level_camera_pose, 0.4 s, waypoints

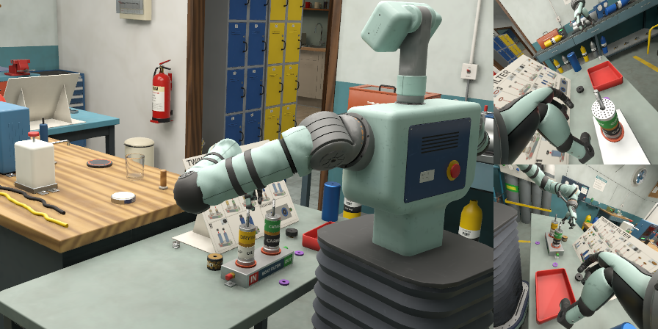R 372 493 1826, 6 91 -42, -99 0 -13, 36, tips 13 6 94, 13 73 95, 5 37 62. L 52 554 1610, 28 95 -11, -33 -2 -94, 34, tips 13 -8 93, 13 -71 93, 5 -37 57. Base. Camera 722, 1 26 97, 100 -4 0
R593623706506591458401500487036t500500500i500500500m500500500 L513639652528595489467498406034t500500500i500500500m500500500 B500500500

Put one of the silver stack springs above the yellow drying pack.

Ri500500499m500500499 L486642648529596499500499400034t499500500m500500505
